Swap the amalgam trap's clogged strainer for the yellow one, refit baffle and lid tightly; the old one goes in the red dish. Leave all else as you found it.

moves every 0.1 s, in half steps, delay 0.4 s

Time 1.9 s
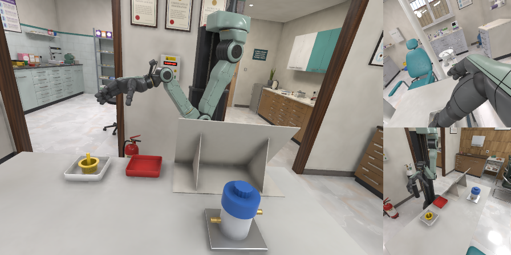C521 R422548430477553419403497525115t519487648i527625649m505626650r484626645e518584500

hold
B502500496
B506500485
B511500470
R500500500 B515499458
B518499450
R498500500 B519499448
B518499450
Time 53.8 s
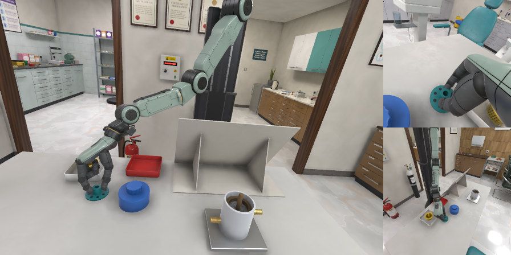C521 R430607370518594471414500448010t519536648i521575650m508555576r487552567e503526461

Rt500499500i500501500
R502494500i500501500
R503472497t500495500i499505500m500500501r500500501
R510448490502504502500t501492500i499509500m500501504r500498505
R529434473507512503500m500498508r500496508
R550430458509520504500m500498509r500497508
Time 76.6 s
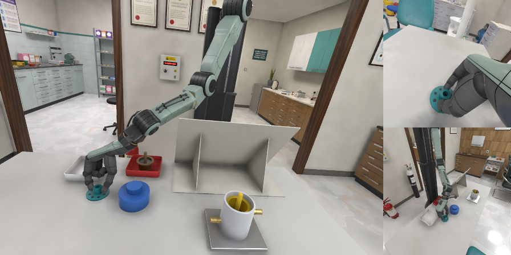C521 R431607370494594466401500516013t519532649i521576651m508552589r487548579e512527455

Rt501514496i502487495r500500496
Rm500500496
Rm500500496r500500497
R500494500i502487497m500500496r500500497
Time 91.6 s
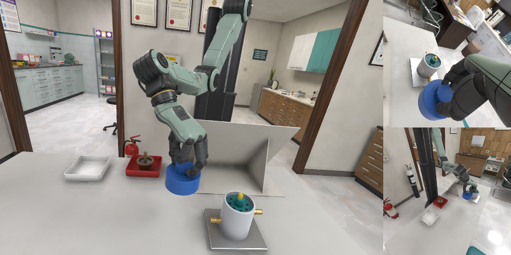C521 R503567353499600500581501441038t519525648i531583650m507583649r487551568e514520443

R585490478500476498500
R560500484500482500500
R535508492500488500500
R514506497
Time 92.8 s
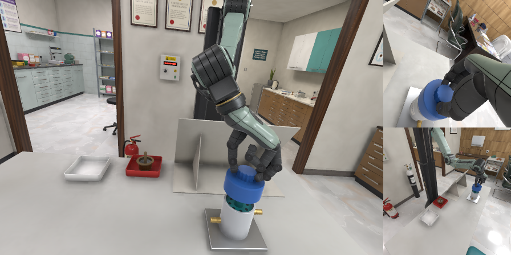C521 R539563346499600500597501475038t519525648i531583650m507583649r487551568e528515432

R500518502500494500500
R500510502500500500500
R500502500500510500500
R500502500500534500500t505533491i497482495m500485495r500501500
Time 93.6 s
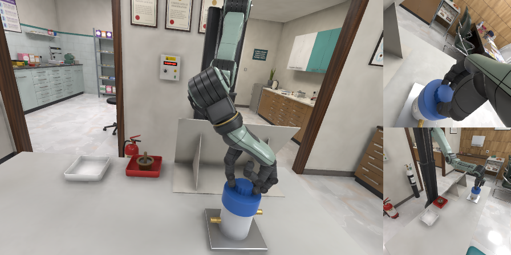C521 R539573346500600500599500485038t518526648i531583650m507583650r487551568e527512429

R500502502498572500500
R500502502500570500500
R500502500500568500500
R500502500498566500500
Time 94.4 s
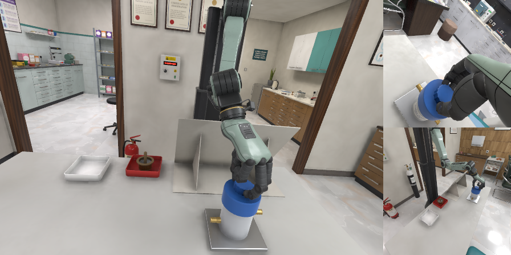C521 R539573345500600500538500408039t520525648i530584650m508583650r487552568e536532455

R500502500500562500500
R500502500500562500500
R500502500500564502500
R500502500500568502500
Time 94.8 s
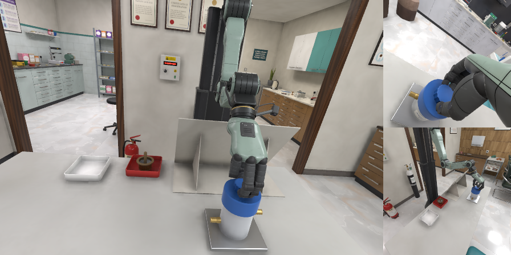C521 R539573346500600500490500400038t520525649i530584650m508583650r487552568e541535460

R500502500500568502500
R500502500502572502500
R498502500502576500500
R498502500502576500500
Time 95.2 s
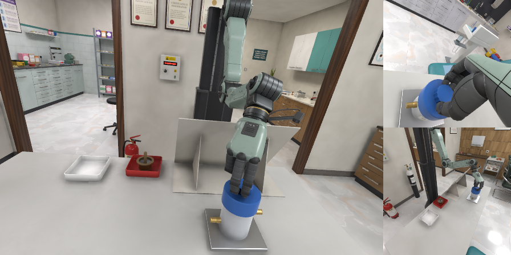C521 R539573346500600499445500417038t520525649i530584650m508583650r487552568e546534458

R500502500502574502500
R500502500502574502500
R498502500502570500500
R498502500502562500500t502534490
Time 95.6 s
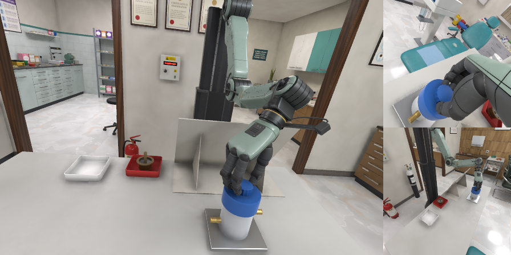C521 R539573346500600499409500458038t520525649i530583650m508582650r487552568e552528447

R498502500502556500500
R498502500502536500500
R498502500502514500500
hold
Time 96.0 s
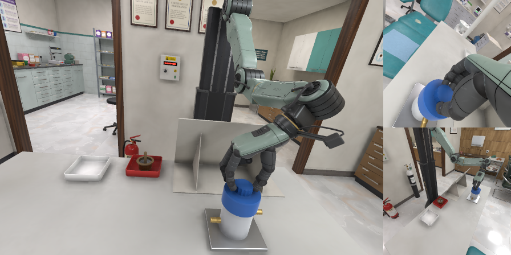C521 R539573346500600499401500513038t520525649i530583650m508582650r487552568e555515431

hold
Rt502521495i499489497m500491497
R500500500502498498500t500504500i500498500m500498500
R500500502502496498500t500499500i500501500m500501500
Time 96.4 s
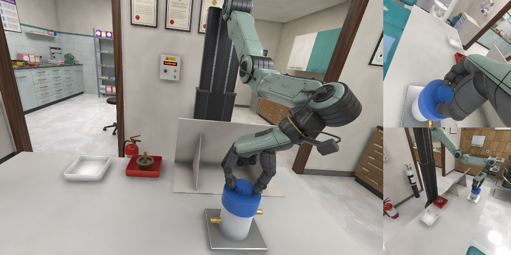C521 R539573346499600500408499540038t518525648i530583650m508583650r487552568e556505422

R500500502500494500500
R502498500500490500500i500501500m500501500
R502498500500484500500t499500500i500501500m500501500
R502498500500466500500t499497500i500504500m500504500
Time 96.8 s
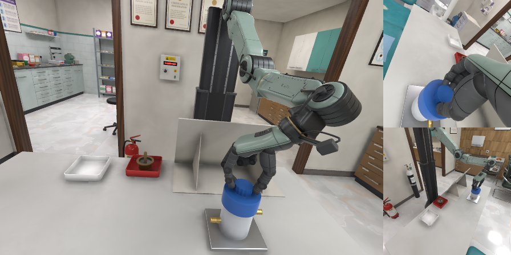C521 R539573346500600500408500540041t519524649i530584650m508583650r487552568e556505422

R500500500500446500500t500494500i500507500m500509500r500498505
R498500500500434500500t501497500i500507500m500510500r500499506
R500500502498428500500i500503500m500505500r500499506
R500500502498424500500t501501500m501500500r500499506
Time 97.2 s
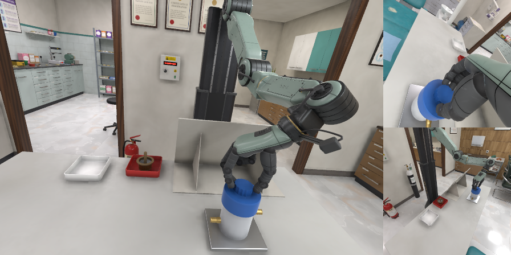C521 R539573346500600500404500529044t518523649i530586650m508585650r487552568e556508425

R498502502500424500500r500499505
R498502500498424500500r500499504
R500502500498426500500t500501500
R498500500498430498500
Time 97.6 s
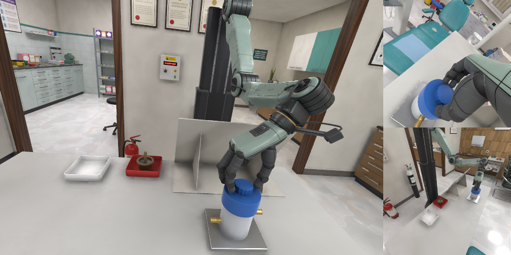C521 R539573346500600500402500478056t519519649i530593650m508594650r487550574e554522439

R500500500500432498500r500500501
R500500500500434498500
R500500498498436498500
R498500498498438498500
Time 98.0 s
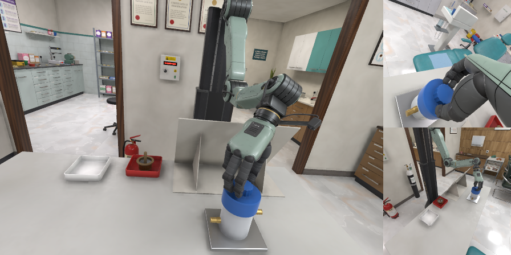C521 R539573346499600501431500428054t519520649i530593650m509593650r487549579e549531453

R498502500500438498500
R500500500500438498500
R500500498500438498500
R500500498502438498500
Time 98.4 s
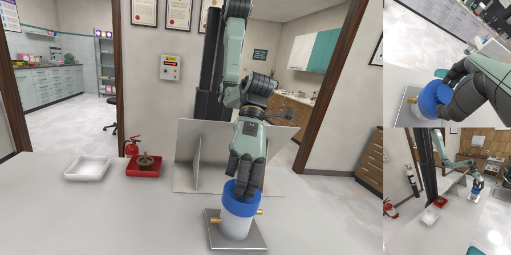C521 R539573346499600500474500403054t519520649i530593650m509593650r487549580e544535460

R500500500502436498500
R500500500500436498500
R498500500502434498500
R498500500502428498500
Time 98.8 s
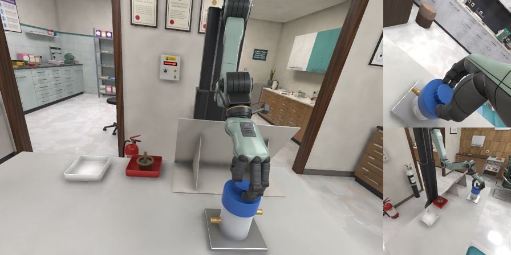C521 R539573346499600499522500402054t519520649i530593650m509593650r487549580e539534459

R500500498502424498500
R500500498502426500500
R500498498502428500500
R500496500502446498500
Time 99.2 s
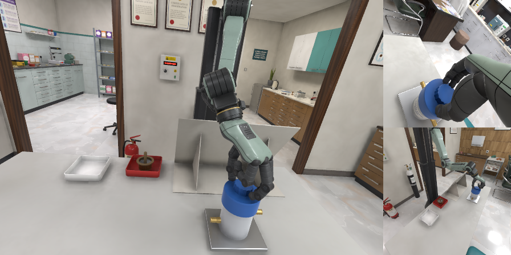C521 R539573346499600499567500426054t519520649i530593650m509593650r487549580e534529450

hold
R500498502502496500500
hold
Ri500499500m500499500
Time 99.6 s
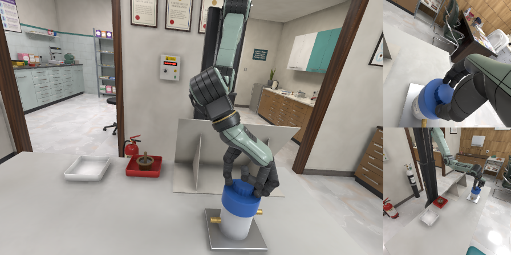C521 R539573346500600499596500472054t519520649i530593650m509593650r487549580e528518435

Rt500504500i500496500m500495500
Rt500505500i500495500m500494500
R500500500500502500500i500494500m500494500
Rt500504500i500494500m500494500
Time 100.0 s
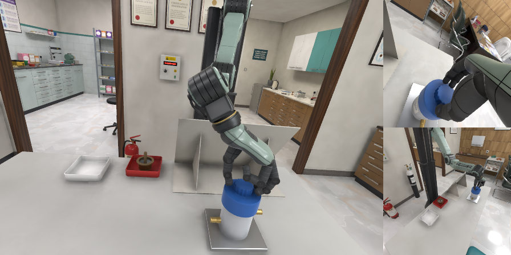C521 R539573346500600499597500477054t519520649i530593650m509593650r487549580e527515432

R498502502502504500500t500504500i500494500m500498500
R498502500502504502500t500501500i500498500
R498502500500506502500t501513497i499493498m499492497r500500498
R498502500500508500500t503525493i499487496m499486495r500500496
